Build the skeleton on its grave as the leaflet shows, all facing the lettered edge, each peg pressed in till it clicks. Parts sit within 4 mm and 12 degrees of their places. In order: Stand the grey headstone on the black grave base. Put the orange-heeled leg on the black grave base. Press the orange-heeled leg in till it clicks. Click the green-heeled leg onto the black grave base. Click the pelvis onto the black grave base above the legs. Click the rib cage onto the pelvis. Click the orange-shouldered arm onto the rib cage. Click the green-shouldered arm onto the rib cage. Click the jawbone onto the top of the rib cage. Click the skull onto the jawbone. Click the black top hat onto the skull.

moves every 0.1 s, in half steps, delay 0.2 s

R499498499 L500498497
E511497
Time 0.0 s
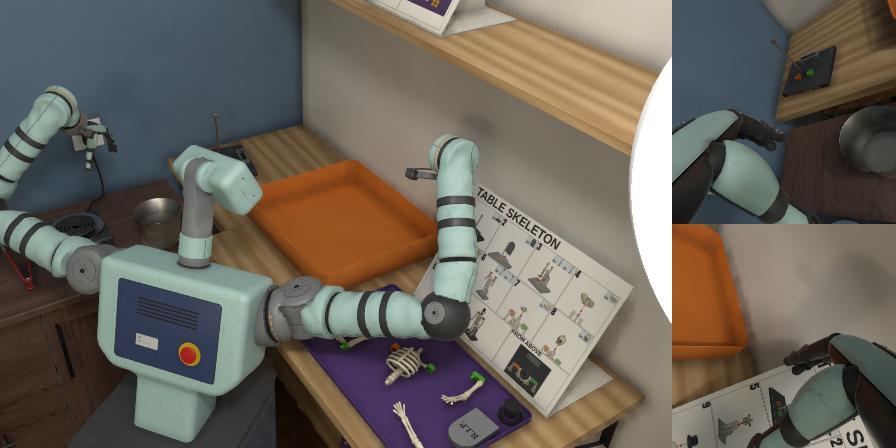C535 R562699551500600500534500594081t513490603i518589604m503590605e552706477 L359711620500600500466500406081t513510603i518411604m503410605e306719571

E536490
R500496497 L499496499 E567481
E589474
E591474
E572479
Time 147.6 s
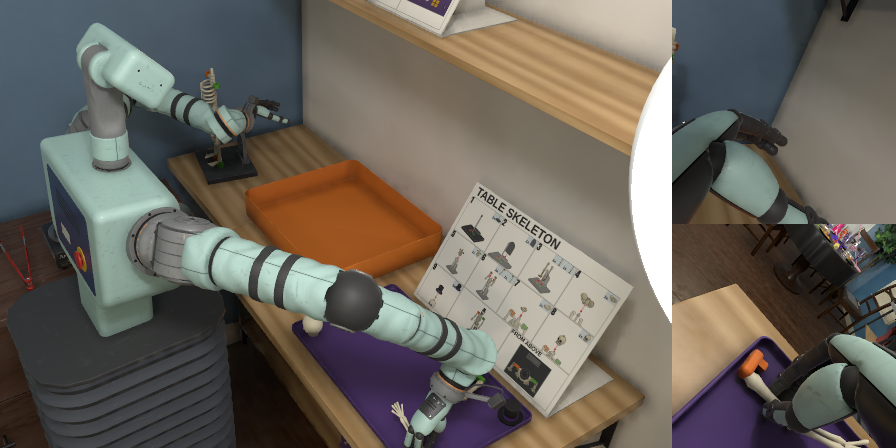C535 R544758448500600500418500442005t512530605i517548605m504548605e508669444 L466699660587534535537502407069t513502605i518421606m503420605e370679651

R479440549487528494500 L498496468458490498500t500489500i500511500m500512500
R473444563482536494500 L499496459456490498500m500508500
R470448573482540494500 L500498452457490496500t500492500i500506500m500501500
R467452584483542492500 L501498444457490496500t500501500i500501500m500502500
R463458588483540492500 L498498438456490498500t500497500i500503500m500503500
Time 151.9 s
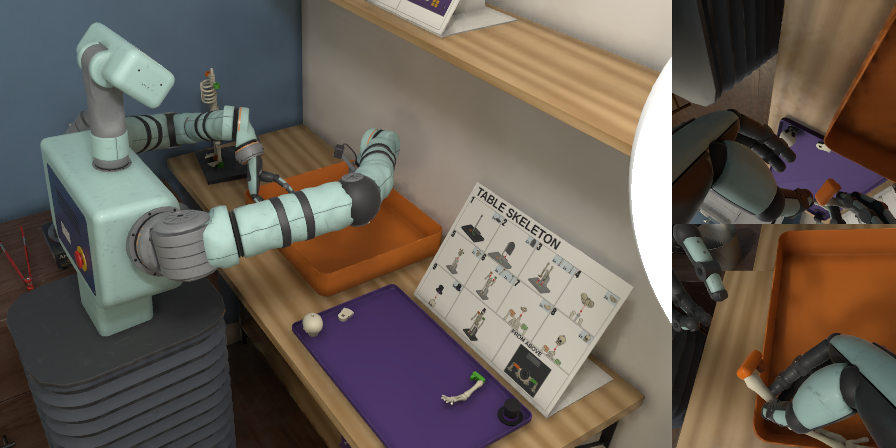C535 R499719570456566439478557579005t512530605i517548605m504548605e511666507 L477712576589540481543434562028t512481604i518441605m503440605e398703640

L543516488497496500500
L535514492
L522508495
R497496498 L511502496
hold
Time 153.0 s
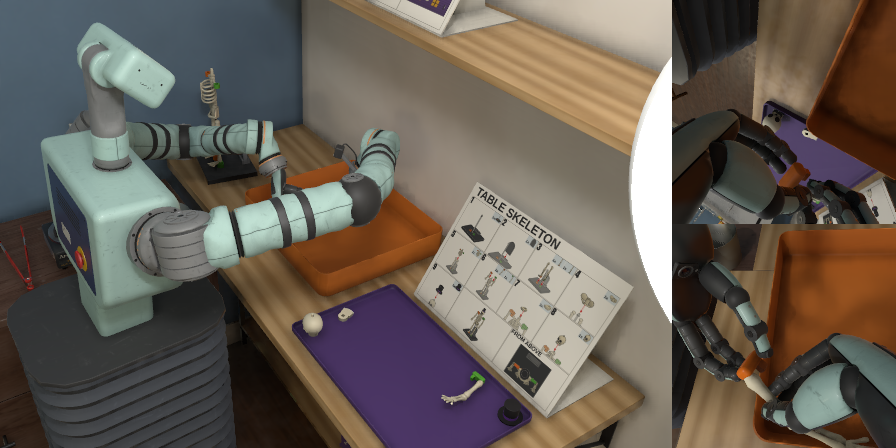C535 R499719570456566439478557579005t512530605i517548605m504548605e511666507 L488717573590540482541436565020t512477604i518445606m503444605e406707635

Lt500496500i500506500m500504500
Lt500496500i500506500m500504500
Lt500501500i500501499m500505500
Lm500505500
Lt500497499i500504499m500499500
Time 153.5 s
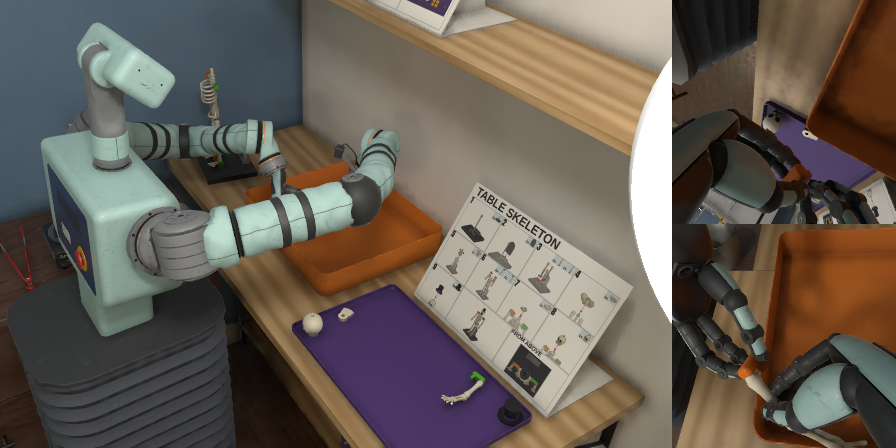C535 R499719570456566439478557579005t512530605i517548605m504548605e511666507 L488717573590540482541436565012t512474605i518450606m503449605e406707635

Rt501514495m500494497 Lt501490498i500507499m500499500
Lt501485496i499510497m500501498
Lt502484495i499512496m501504498
Lm501505498
Lt502486495
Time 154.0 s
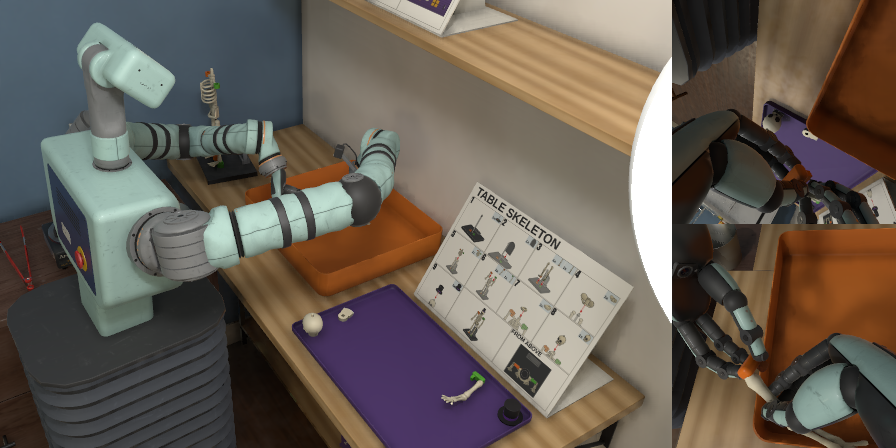C535 R499719570456566439478557579005t512530605i517548605m503548605e511666507 L488717573590540482541436565010t512472604i518451606m503449605e406707635

hold
Li499512495
Rt501511496i501492497m500496498
Rt500504499i500497499m500499499
Rt500499500i499501500m500501500
Rt500499500i499502500m500502500
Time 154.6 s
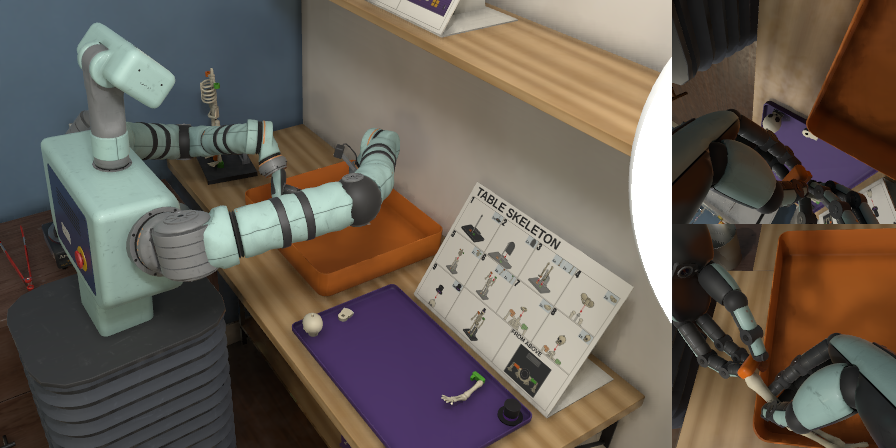C535 R499719570456566439478557579006t512529605i518548605m503548605e511666507 L488717573590540482541436565009t512473604i518452606m504450605e406707635

Rt500499500i500502500m500502500
Rt500498500i500502500m500502500
Rt500495500i500506500m500505500
Rt501493500i500508500m500508500
hold
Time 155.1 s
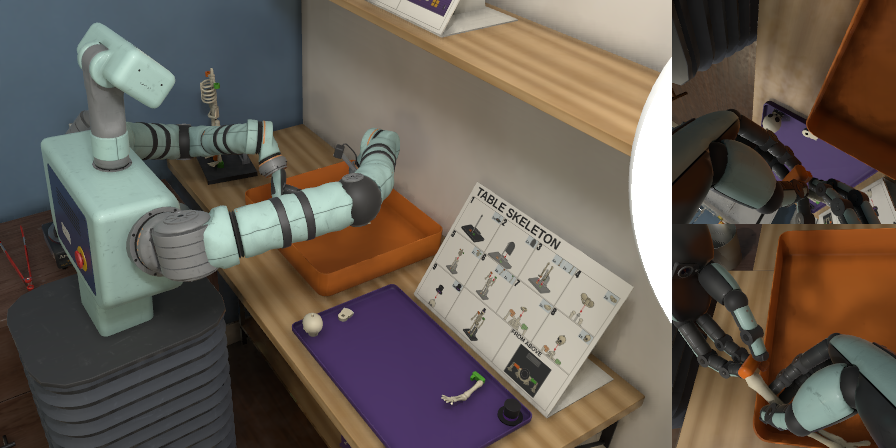C535 R499719570456566439478557579013t512526605i517552606m503551605e511666507 L488717573590540482541436565009t512473604i518452606m504450605e406707635

Ri501503500
Ri501501500
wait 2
R499494502
R502490504
R508482512
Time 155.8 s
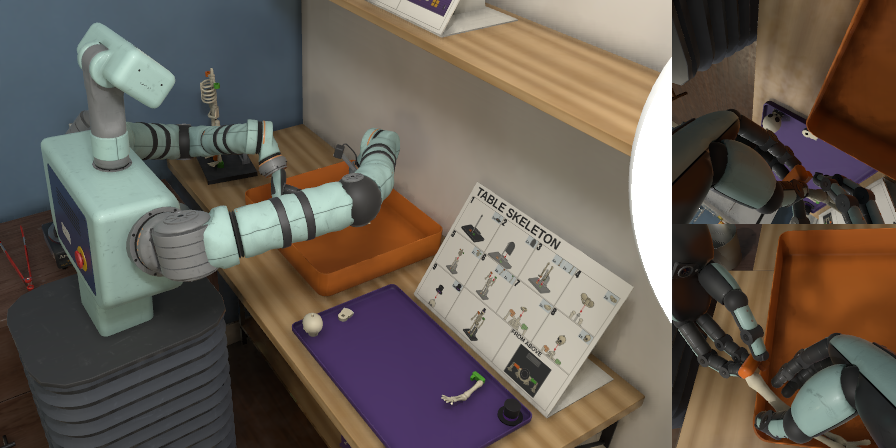C535 R499719570456566439478557579025t513520605i518558606m503558605e511666507 L488717573590540482541436565009t512473604i518452606m504450605e406707635

R514474521 L497496500
R520464523 L492490504t503486496m499503499
R527458524 L484480508499496502500
R536458513 L475470516495488506500
R541458500 L468462521488480511500e479478519
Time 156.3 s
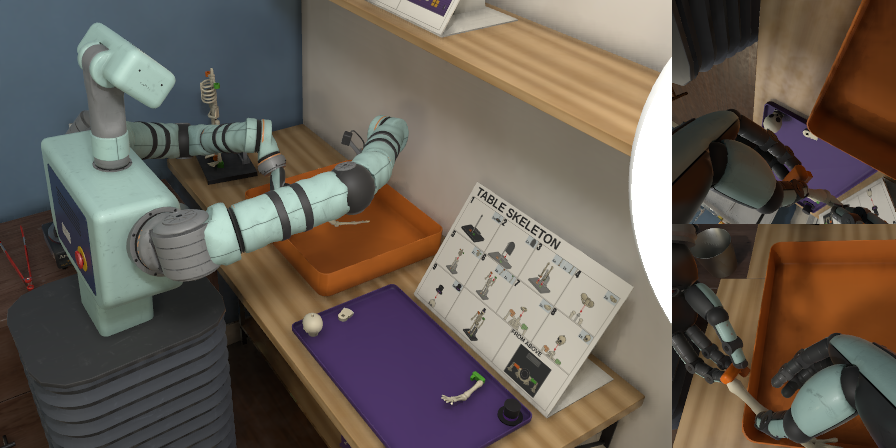C535 R505711576456566439477557579025t513520605i518558606m503558605e507662515 L487715574590540483541436565010t513473605i518452606m503450605e405706636

R545464482 L466462524485472516500
R546472468 L469464526482466519500
R541484461 L472468526481462521500
R531494464 L473470527478462521500
R518500474 L471470530479462519500
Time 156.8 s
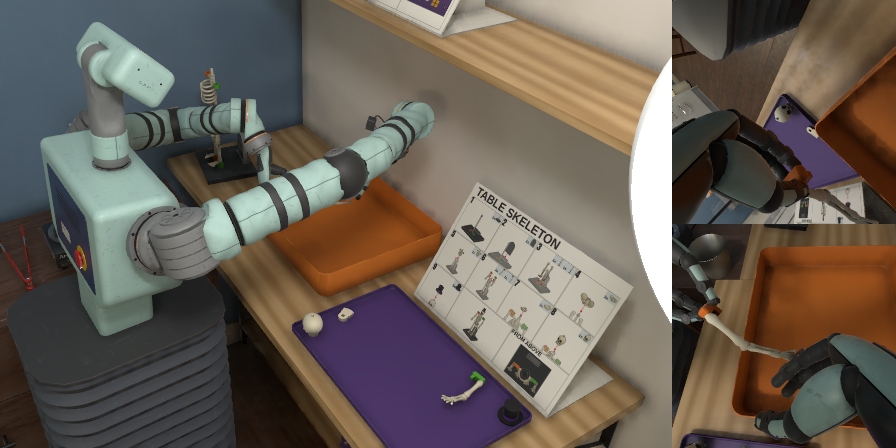C535 R518703571456566440478557579025t513520605i518558606m503558605e505659517 L478706582585553502528453584010t513473605i518452606m503450605e399697643

R506504482 L468468534481462521500
L467466538479462519500
L465466541481462518500
L461466546482460519500
L460464550482458519500
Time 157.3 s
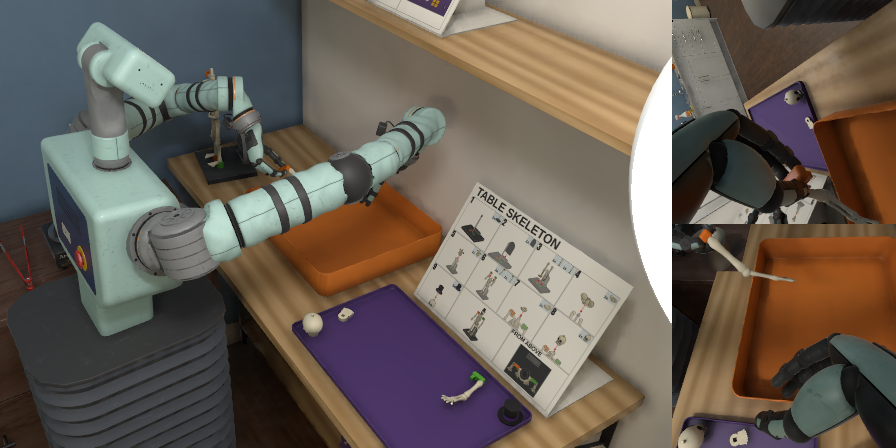C535 R520704567456566439477557579025t513520605i518558606m503558605e507659515 L470699592571569517504472596010t513473605i518452606m503450605e391688648

L460464550482458516500
L459462555482458516500
L457464558484458518500
L456464559485458516500
L455464564486456514500
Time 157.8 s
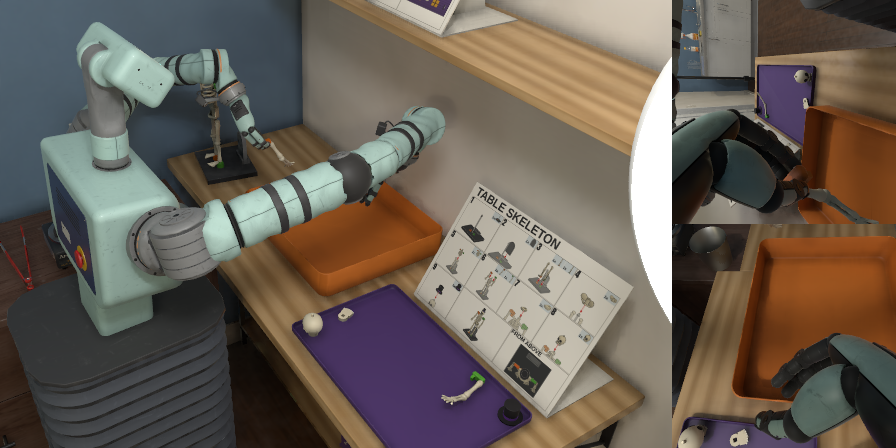C535 R520704567456566439478557579025t513520605i518558606m503558605e507659515 L457690610545584529464487593010t513473605i518452606m503450605e371671651

L456466562489460514500
L474478536494476508500
L493490509
hold
R501498496 L501498496502500501500
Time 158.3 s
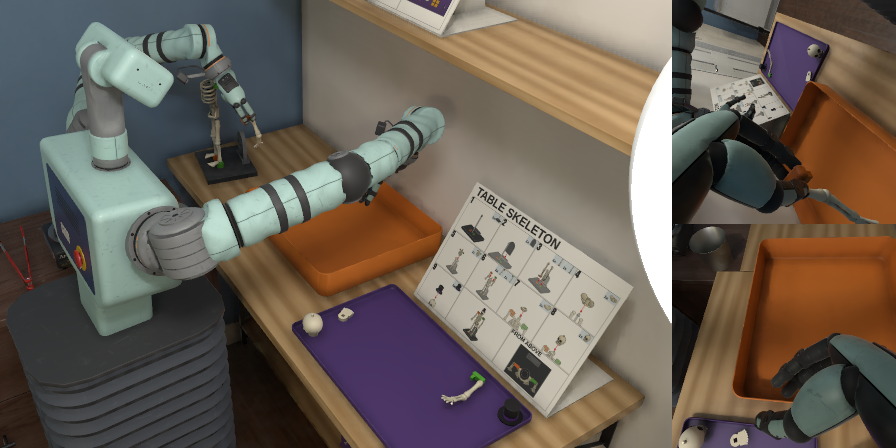C535 R520704567456566439478557579025t513520605i518558606m503558605e507659515 L448683622529591531441491580010t513473605i518452606m503450605e358663649

hold
hold
Li499512495m501503499
hold
R497498495
